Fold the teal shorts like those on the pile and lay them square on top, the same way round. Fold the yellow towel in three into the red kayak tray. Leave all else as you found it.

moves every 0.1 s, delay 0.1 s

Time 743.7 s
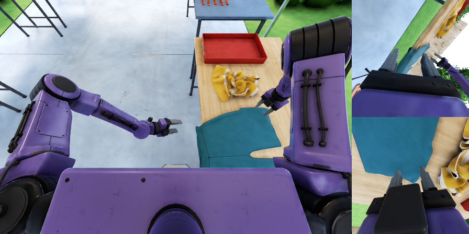C564 R622659334500600499455501589050e570545305 L508677319584548525535416542059e416580307 E500564

R534518513501516499500 L529511499511513488500
R532518512500516500500 L528511498511513488500
R529517511500516499500 L525509498511513488500
R526516510500516500500e520528499 L523508498512512488500
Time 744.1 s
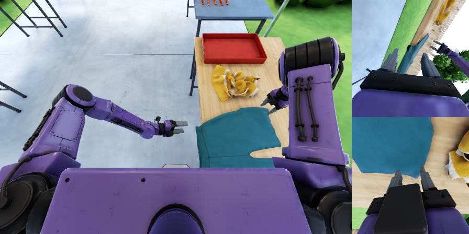C564 R634665339500600499473500596050e578558307 L518681319593532517527407525059e424593307 E500564

R522513509501515499500 L519506498512512488500
R519511508501516500500 L516505497512512488500
R514508506501516500500 L512503497512513488500
R510506504500515500500 L508502497511512489500
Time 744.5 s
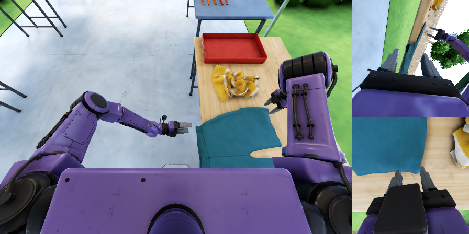C564 R640669341500600500488500599050e582563307 L524682318598519508518402511059e430598305 E500564

R506504502500511500500 L505500497508509492500
hold
hold
hold
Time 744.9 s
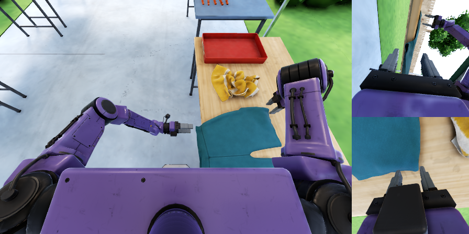C564 R643670342499600500501500600050e584567306 L526683317600509499509400500059e435603303 E500564

L500500500
hold
L502501500500500500507
R499501501 L504501500
R499502502500500499497 L508501499500500500507
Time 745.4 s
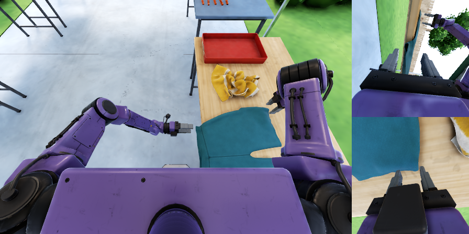C564 R643670342500600500502500600050e584567306 L526683317600509498509400500065e435603303 E500564

R499504503 L512501499
R499506504 L515501499
R498507505 L517501499
R498508506 L518501500
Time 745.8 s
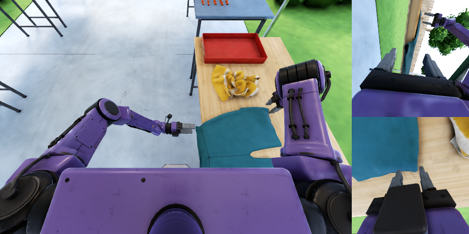C564 R643671343500600500502500600047e584568307 L529683317600509498509400500072e438604303 E500564

R498509506 L518500500
R498509506500500500497 L518500500
R498509505 L517500500
R499508505 L515500500
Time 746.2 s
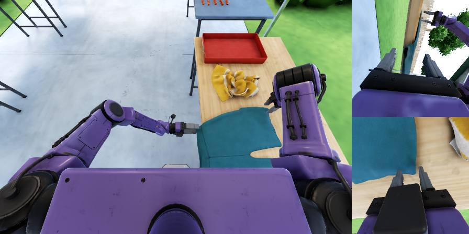C564 R642674345500600500502500600044e584572306 L535683317600509498509400500072e441605302 E500564

R499508504 L512500499
R500506502501500500500 L507500500500501500488
R500505502
R500504500 L501499500500500500476
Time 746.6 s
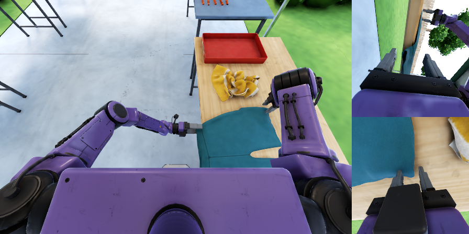C564 R642677346500600500502500600044e585575306 L539683317600509498509400500072e445606302 E500564

R500504500
R500504500 L499498500500500500464
R500504500 L499498500
R500504500 L499497500500500500488
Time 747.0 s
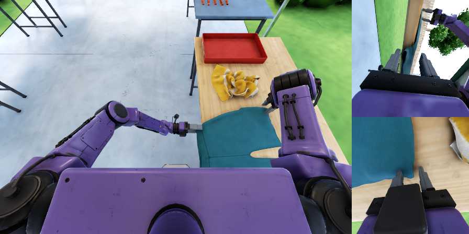C564 R642678346500600500502500600044e585575306 L539683317600509498509400500036e445606302 E500564

R500503500 L499497500
R500503500 L499497500500500500488
R500503500
L499498500500500500494
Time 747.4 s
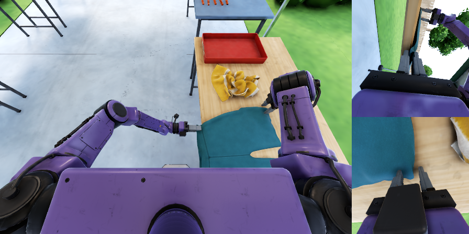C564 R642679346500600500502500600044e585576306 L539682317600509498509400500012e444605302 E500564

R500503499 L499499499500500500494
hold
hold
hold
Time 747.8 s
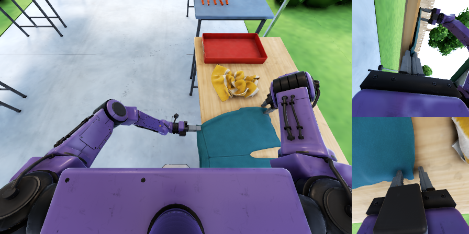C564 R642680346500600500502500600044e586577305 L539682317600509498509400500006e444605303 E500564

L500499500500500500490
hold
hold
hold
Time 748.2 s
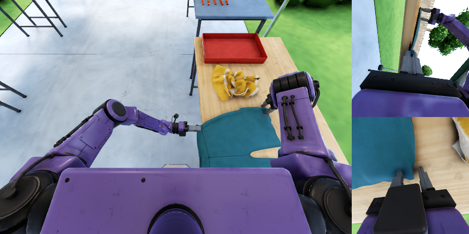C564 R642680346500600500502500600044e586577305 L539682317600509498509400500004e444605303 E500564

hold
R499501500
R499502500
R500503500
R500504500
R500504500
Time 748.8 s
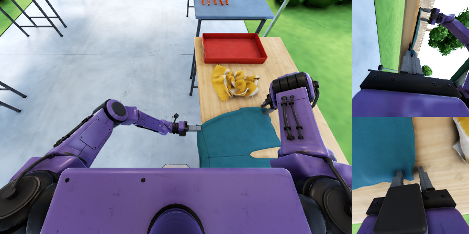C564 R642681346500600500502500600044e586578305 L539682317600509498509400500004e444605303 E500564

R500504500
R500503501
R500504500500500500493
R500503499
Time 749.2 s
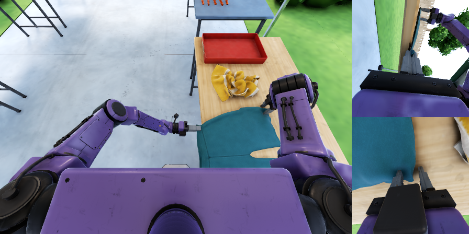C564 R642682346500600500502500600044e586579305 L539682317600509498509400500004e444605303 E500564

R500503498500500500493
R500502497
R500502497500500500494
R500503496
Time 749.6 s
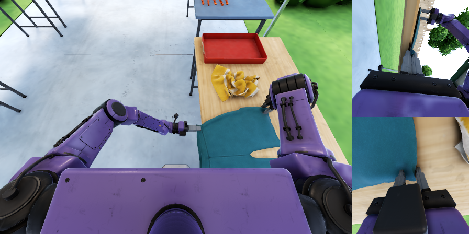C564 R642682346500600500502500600026e586579305 L539682317600509498509400500004e444605303 E500564

R500503497500500500495
R500503496
R500503497500500500495
R500503496
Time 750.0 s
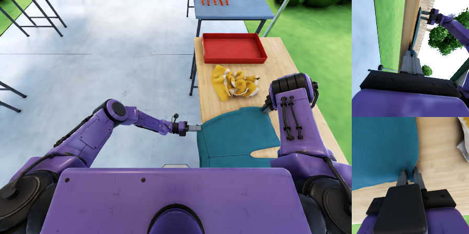C564 R642682345501600500502500600016e586578306 L539682317600509498509400500004e444605303 E500564

R500503496500500500495
R500503496
R500503496500500500497
R501503496
